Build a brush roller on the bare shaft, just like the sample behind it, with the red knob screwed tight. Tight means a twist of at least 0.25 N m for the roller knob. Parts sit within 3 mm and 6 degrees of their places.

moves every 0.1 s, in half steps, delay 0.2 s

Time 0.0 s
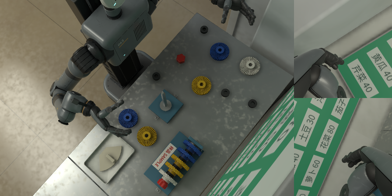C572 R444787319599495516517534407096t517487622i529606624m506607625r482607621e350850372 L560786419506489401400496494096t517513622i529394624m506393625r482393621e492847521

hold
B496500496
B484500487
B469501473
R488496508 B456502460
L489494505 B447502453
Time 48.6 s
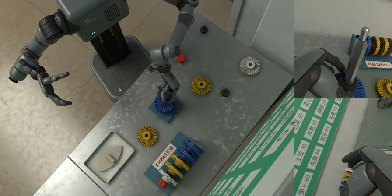C572 R383787351599495490492534406096t517487622i529606623m506607625r482607621e305850427 L481855358463574443411491546022t518480624i526428625m506455564r486457556e511838478

hold
hold
L499502502t501492499i499509498
L497504503t501500500i500499500
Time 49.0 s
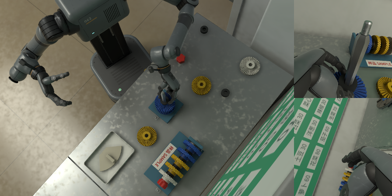C572 R383787351599495490492534406096t517487622i529606624m506607625r482607621e305850427 L481855358463574443411491546021t518480624i526429625m506455564r486457556e511838478

L497502503t500501500i500499500
L497498503t499502500i500499500
L499488504t499502500i500499500
L503476508t500503500i500499500
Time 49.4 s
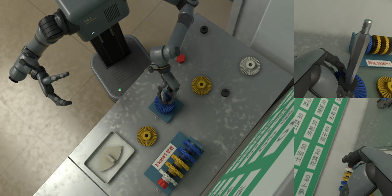C572 R383787351599495490492534406096t517487622i529606623m506607625r482607621e305850427 L481856358463574443411491545024t518481624i526425625m506455564r486457556e511838478

L520462528t500508500i501493500m500501504r500501504
L539458550500496500500i501491500m500501507r500501505
L558472567500484500500t499506500i500494500m500501507r500500506e515480568
L572492573500472500500m500500506r500501506e505486576
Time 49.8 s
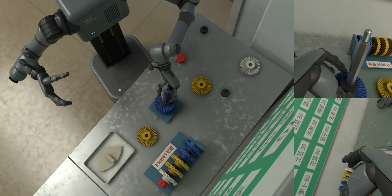C572 R383787351599495490492534406096t517487622i529606623m506607625r482607621e305850427 L483850362464574443411491545031t518486624i526421625m506456566r487458558e514834484

L578516568500466500500m500500505e498492575
L581532560500464500500r500501503
L582542555497462500500r500501502
L580546554497462500500
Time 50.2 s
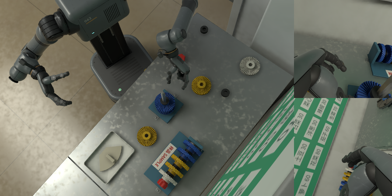C572 R383787351599495490492534406096t517487622i529606624m506607625r482607621e306850427 L502851379478573436403491523037t517490624i527417625m506457574r487459565e514832500

L577548554500464500500r500500501
L576544550500466500500
L562538541500472500500
L543526530501480498500e488508516
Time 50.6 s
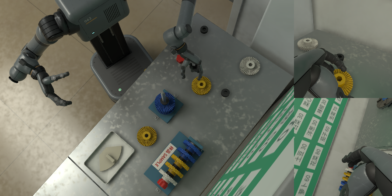C572 R383787351599495490492534406096t517487622i529606623m506607625r482607621e305850427 L517860389494572431400491499037t517490624i527417625m506457575r487460567e511831510

L521514516501488498500e492510506
hold
hold
hold
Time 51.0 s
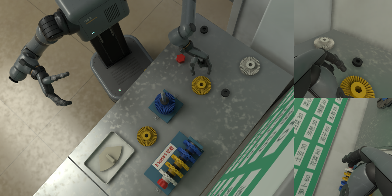C572 R383787351599495490492534406096t517487622i529606623m506607625r482607621e306850427 L526865394503572431401491486037t517490624i527417625m506457575r487460567e510832513

hold
L500500500
L501506490
L502516473
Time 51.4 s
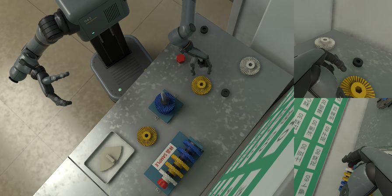C572 R383787351599495490492534406096t517487622i529606623m506607625r482607621e305850427 L525865394503572431401491486037t517490624i527417625m506457575r487460567e510832513

L503532460
L503546454e508510454
L500548463e523484459
L502534483500498500500e524472473
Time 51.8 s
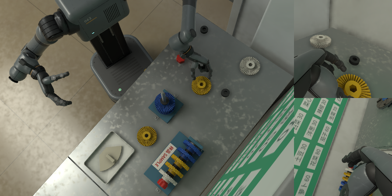C572 R383787351599495490492534406096t517487622i529606624m506607625r482607621e305850427 L526871386503573431401491486037t517490624i527417625m506457575r487460567e510835505

L501518498e514478491
L500506503e506490500
Le502498501
hold
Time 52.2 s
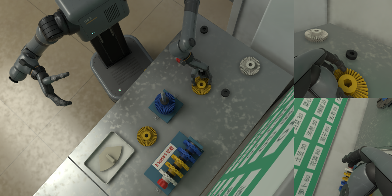C572 R383787351599495490492534406096t517487622i529606624m506607625r482607621e305850427 L526876384504572431401491485037t517490624i527417625m506457575r487460567e514831502

hold
L500502497t500496500i500505500
Lt500490500i499511500
Lt500490500i499512500
Lt500490500i499512500
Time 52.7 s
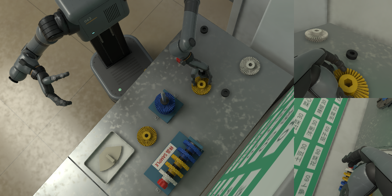C572 R383787351599495490492534406096t517487622i529606623m506607625r482607621e305850427 L526876384504573431401491485034t517489624i527420625m506457575r487460567e514831501

Lt499491500i499506500
L500498500t500500499i500504499
L500482500t500493498i499510497m500500498r500500498
L498458499500502500500t501488497i499515495m500500497r500500497
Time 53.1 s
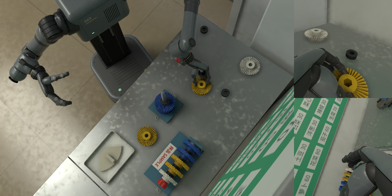C572 R383787351599495490492534406096t517487622i529606623m506607625r482607621e305850427 L526876384503573431401491485023t517482624i526428626m506457575r487460567e514831501

L490428494500512500500t501492499i499508498m500500497r500500497
L479408487500520500500i500506499m500500497r500500497
L472400481500524500500t502491499i499507498m500500497r500500497
L464402477500524500500t502490499i499510498m500500497r500500497
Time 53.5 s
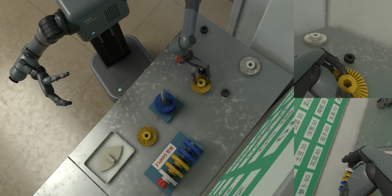C572 R383787351599495490492534406096t517487622i529606624m506607625r482607621e305850427 L525865383500573431401491491023t516483623i526431625m506457572r487460564e517825502

L459406474500524500500t503488498i499512497m500500497r500500497
L457408473500524500500t503486498i499513497m500500497r500500497
L457408473500524500500t503485498i499515496m500500497
L456408472500526500500m500500497r500499498
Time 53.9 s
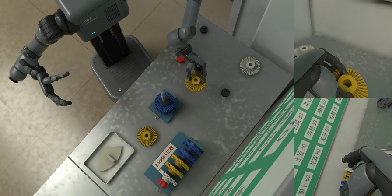C572 R383787351599495490492534406096t517487622i529606624m506607625r482607621e305850427 L516844378488573433401491508022t516482623i526430625m506457568r487460560e520817498

L454408470499526502500t503482497i499518495
L453412469499524502500m500499498r500499499
L442424463500524500500
L430440455500524500500m500499499r500499499
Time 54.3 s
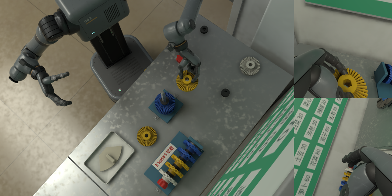C572 R383787351599495490492534406096t517487622i529606623m506607625r482607621e305850427 L506824372475573436404491527022t516482623i526431625m506456565r487459558e522812490

L422464450500524500500e495504424
L419482450499522502500e489512427
L432494459497516500500e488512441
L453502472498510499500
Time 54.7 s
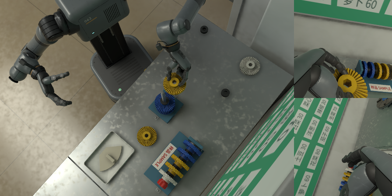C572 R383787351599495490492534406096t517487622i529606623m506607625r482607621e305850427 L487813361463573442411491545022t516482623i526431625m506455563r486458557e521812473

L476504487
Lt504485497i499515496
L499500502t504490499i499510498r500499499
Lt504492499i499508498
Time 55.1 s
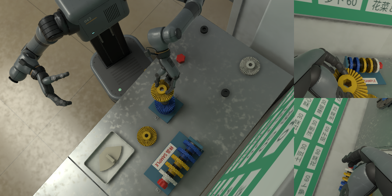C572 R383787351599495490492534406096t517487622i529606624m506607625r482607621e305850427 L481813357461573444413491549022t516482623i526431625m506455563r486458557e520812468

L500500500t503492499
L500504500500494500500
L502510501500486500500t501492499r500500501
L500512500500488500500
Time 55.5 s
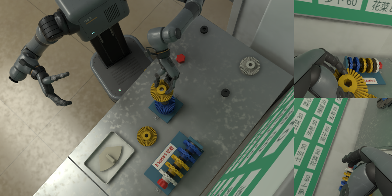C572 R383787351599495490492534406096t517487622i529606623m506607625r482607621e306850427 L481813357461573443413491549023t518482624i526430625m506455563r486457556e520812468

L500510500
L500510500
L502512501
L500512500
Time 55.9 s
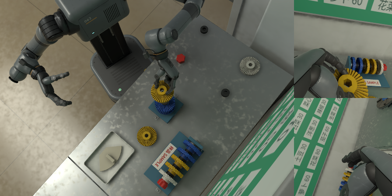C572 R383787351599495490492534406096t517487622i529606624m506607625r482607621e306850427 L481816357465573441410491543023t518483624i526430625m506455563r486457557e520813467

L500510500
L500510500
L500512500
L500510500
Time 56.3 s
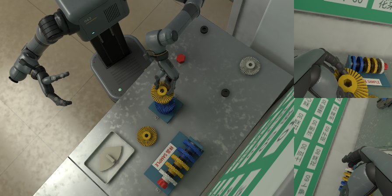C572 R383787351599495490492534406096t517487622i529606623m506607625r482607621e305850427 L481819357465573441410491543023t518483624i526430625m506455563r486457557e520814468

L499510502
L499510502
L500510500
L502510501
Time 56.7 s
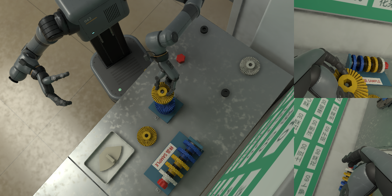C572 R383787351599495490492534406096t517487622i529606624m506607625r482607621e306850427 L481821357465573441410491543023t518483624i526430625m506455563r486457557e519815469

L502508501
hold
hold
L500524500
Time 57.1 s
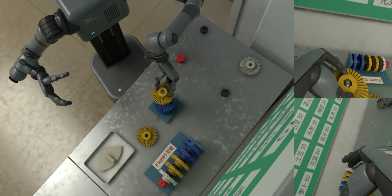C572 R383787351599495490492534406096t517487622i529606624m506607625r482607621e306850427 L481823357465573441410491543023t518483624i526430625m506455563r486457557e519815469

L500554500
L500578500
L500590500
L499584502e490536518
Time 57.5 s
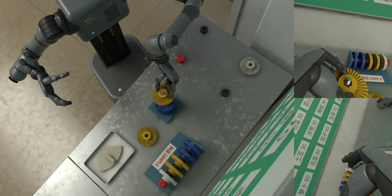C572 R383787351599495490492534406096t517487622i529606624m506607625r482607621e305850427 L481833357465573441410491543023t518483624i526430625m506455563r486457557e519819472

L499566502e490532515
L499542502
L499522502
L500508500
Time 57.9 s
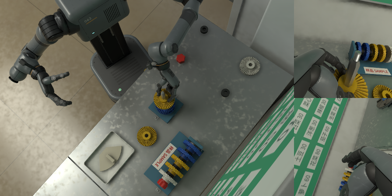C572 R383787351599495490492534406096t517487622i529606623m506607625r482607621e306850427 L481847357465573441410491543023t518483624i526430625m506455563r486457557e517825475

Lt500490499i499511498
Lt500488498i499512497
Lt500486498i499514497
Lt500489498i499511497
L497508500t500496500i500504500
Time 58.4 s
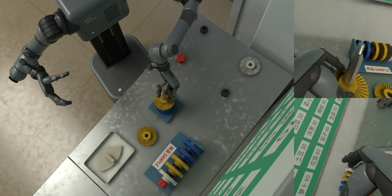C572 R383787351599495490492534406096t517487622i529606623m506607625r482607621e306850427 L481848357465572441410491543023t519483623i526430625m506455563r486457557e517826475

Lt500501500i500499500
L496508502t500502500i500498500
L496504502t499504500i500497500
L497496503t499504500i500497500
L503484508t499507500i501492500m500500502r500501501
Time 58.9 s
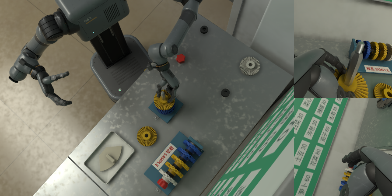C572 R383787351599495490492534406096t517487622i529606623m506607625r482607621e306850427 L481848358465572441410492543026t519484623i526428625m506455563r486457557e517826475

L522466530t499508500i501488500m500501506r500501505
L542456552500498500500t499505500m500502507r500501505
L565470559500490500500t499501500i501496500m500501507r500501505
L583494557500480500500t499499500m500500505r500501505
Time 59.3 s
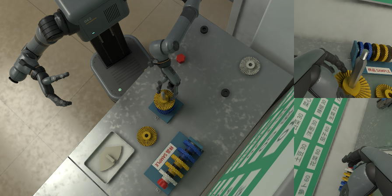C572 R383787351599495490492534406096t517487622i529606623m506607625r482607621e306850427 L485842364465573441410492542038t518491624i527417625m506457569r487458561e520821482

L595518543503476500500m500499504r500501504
L598534530503476500500i500501500r500501503e499492552
L598544522501476498500
L598548519500476500500
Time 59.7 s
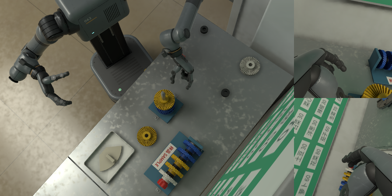C572 R383787351599495490492534406096t517487622i529606623m506607625r482607621e305850427 L505844373475573436404491527037t517490624i527417625m506456574r487459566e521816496

L598546519500476500500
L596548520503476500500
L596548520503476500500
L595548519501476498500
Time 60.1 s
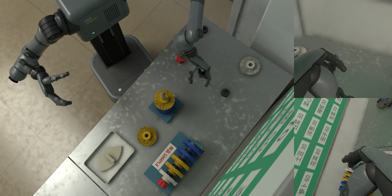C572 R383787351599495490492534406096t517487622i529606623m506607625r482607621e305850427 L527855377487574434401491510037t517490624i527417625m506456574r487460566e520816501

L595546519501476498500
L591544521501476498500
L573536516500480500500
L552526511500486500500
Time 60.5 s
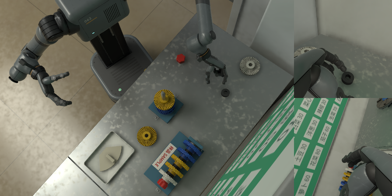C572 R383787351599495490492534406096t517487622i529606623m506607625r482607621e305850427 L548865382499574433401491492037t517490624i527417625m506456574r487460566e519819501

L527512505
hold
hold
hold
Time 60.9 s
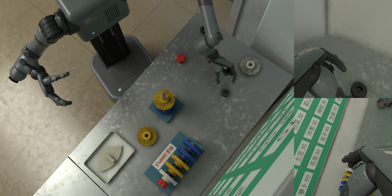C572 R383787351599495490492534406096t517487622i529606623m506607625r482607621e305850427 L555868383503574433401491486037t517490624i527417625m506456574r487460566e519820500

hold
L502512483
L505526464500502500500
L505544454500506500500
L504552456500506500500
L502546473
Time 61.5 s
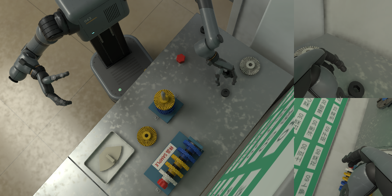C572 R383787351599495490492534406096t517487622i529606623m506607625r482607621e305850427 L556874377501574433401491488037t517490624i527417625m506456574r487460566e518824494

L501528490
L500514500
hold
hold
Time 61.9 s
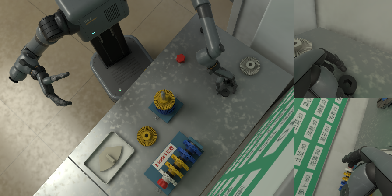C572 R383787351599495490492534406096t517487622i529606623m506607625r482607621e305850427 L556880373500574433401491489037t517490624i527417625m506456574r487460566e517828490

hold
Lt499496500i499505500
L501502498t499490500i499511500
Lt500489500i499512500
Lt499490500i499512500
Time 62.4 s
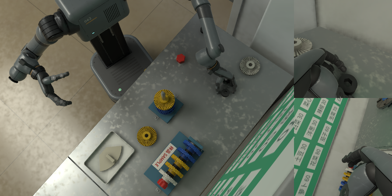C572 R383787351599495490492534406096t517487622i529606624m506607625r482607621e305850427 L556880373501574433401491489032t517488624i526422625m506456574r487460566e517828490

Lt499491500i499506500
L502500501t499500500i500504499
L500482500t499493498i499509497m500500498r500500498
L496456499t500486497i499515495m500500497r500500497e503490508
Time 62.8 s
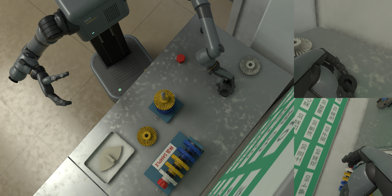C572 R383787351599495490492534406096t517487622i529606623m506607625r482607621e305850427 L556880373500574433401491489024t518483624i526429626m506456574r487460566e517828490

L478426494500504500500t501489498i499510497m500500497
L460412491500508500500t502494499i500504499m500500497r500500497
L442412487501510498500t503493499i500505499m500500497r500500497
L431418485500510500500t502491499i499508499m500500497
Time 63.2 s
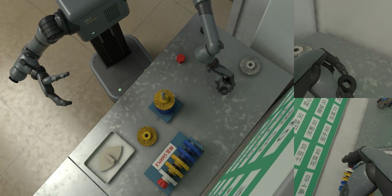C572 R383787351599495490492534406096t517487622i529606623m506607625r482607621e305850427 L550864372498574433401491493023t516483623i526431624m506456571r487460563e519823491

L422426483500508500500t502489499i499510498m500500497r500500497
L421428484500508500500t502488498i499512497m500500497
L418430484500510500500t502486498i499513496m500500497r500499497
L419428483500510500500t502484498i499515496m500500497
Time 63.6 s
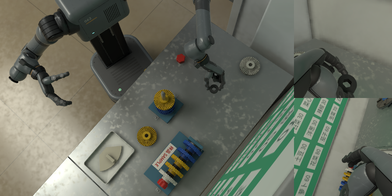C572 R383787351599495490492534406096t517487622i529606624m506607625r482607621e305850427 L535850369495574433400491498023t517483623i526431625m506456567r487460560e520819490

L419428483500508500500t502487498i499512497r500499498
L419430483500508500500t502489498i499510497m500499498r500499499
L419430483500510500500t502494499i500505499r500499499e500492455
L419430483502510501500r500499499
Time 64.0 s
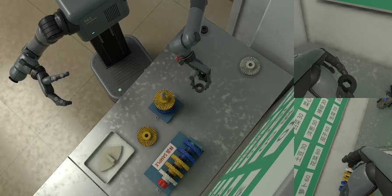C572 R383787351599495490492534406096t517487622i529606624m506607625r482607621e305850427 L517834365491574434400492505023t517483623i526431625m506456564r487458557e521815483

L415434482500510503500
L412440482499508502500
L408454481500508500500
L406472479500508500500
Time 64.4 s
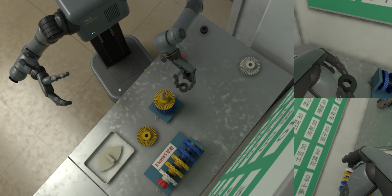C572 R383787351599495490492534406096t517487622i529606624m506607625r482607621e305850427 L499820362486574435401491512024t518483623i526430625m506455563r486457556e521812470

L419490483500506500500
L443502490500504500500
L470504495
hold
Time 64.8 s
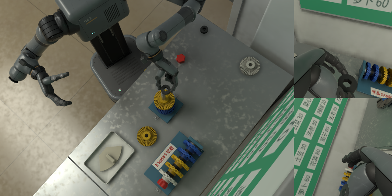C572 R383787351599495490492534406096t517487622i529606623m506607625r482607621e305850427 L481817358483575436402492516024t518483623i526430625m506455563r486457556e517811458

hold
hold
L500500500500502500500
L500504500500504500500
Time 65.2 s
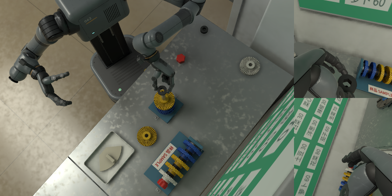C572 R383787351599495490492534406096t517487622i529606623m506607625r482607621e305850427 L480817358483574436402491516024t518483623i526430625m506455563r486457556e517811458

L503510500500506500500
L503512500
L502510501
L500512500
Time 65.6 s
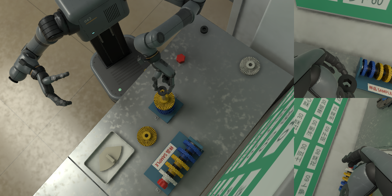C572 R383787351599495490492534406096t517487622i529606623m506607625r482607621e305850427 L481819358481574436402491519024t518483623i526430625m506455563r486457556e517812459

L500512500
L500512500
L500510500
L500510500
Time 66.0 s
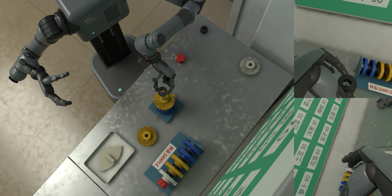C572 R383787351599495490492534406096t517487622i529606623m506607625r482607621e305850427 L481822358481575436402491519024t518483623i526430625m506455563r486457556e517813460

L499510502
L500512500
L500512500
L500512500
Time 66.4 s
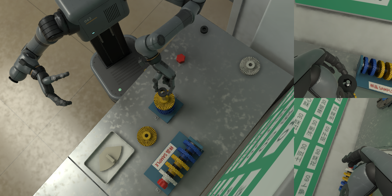C572 R383787351599495490492534406096t517487622i529606623m506607625r482607621e305850427 L481824358481574436402491519024t518483623i526430625m506455563r486457556e517814460

L500510500
L500510500
hold
L499502502
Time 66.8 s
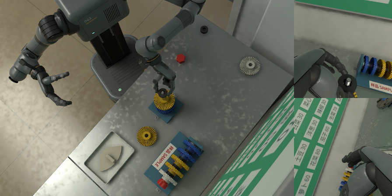C572 R383787351599495490492534406096t517487622i529606624m506607625r482607621e305850427 L481826358481575436402491519024t518483623i526430625m506455563r486457556e517814461

hold
hold
L500528500
L499558502
